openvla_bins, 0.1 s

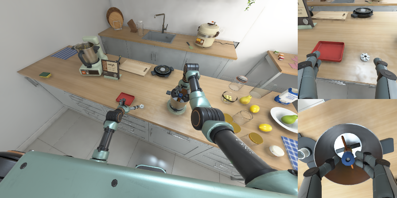R 250 -32 774, 0 62 79, -80 -47 37, 38, tips 0 -29 146, 12 27 147, -12 27 146. L -156 40 801, 20 -28 94, 95 27 -12, 126, tips 0 75 145, 12 -74 147, -12 -74 147. Base. Head 8 52. Camera 763, 0 -61 -79

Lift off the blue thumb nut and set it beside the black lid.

127 128 128 128 155 163 76 128 128 128 128 128 128 128 128 128 128 128 128 128 128 128 255 128 128 128 128 128 128 128 128 128 128 128 128 128 128
